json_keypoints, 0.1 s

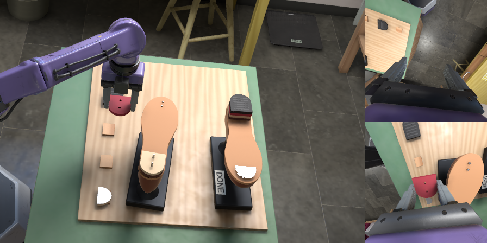R 493 -272 173, 0 1 -100, 98 -18 0, 53. L 556 188 354, 0 0 -100, 0 100 0, 94. Base. Camera 324 -1273 1250, 21 64 -74, 98 -16 14
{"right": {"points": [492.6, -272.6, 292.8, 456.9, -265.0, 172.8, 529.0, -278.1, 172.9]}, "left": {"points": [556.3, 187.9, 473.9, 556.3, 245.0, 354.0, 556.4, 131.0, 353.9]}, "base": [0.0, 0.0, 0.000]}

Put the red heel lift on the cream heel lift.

{"right": {"points": [509.8, -325.0, 324.7, 480.0, -319.0, 204.6, 540.1, -331.0, 204.7]}, "left": {"points": [556.3, 187.7, 474.0, 556.3, 244.7, 354.0, 556.3, 130.7, 354.0]}, "base": [-0.3, 0.0, 0.000]}
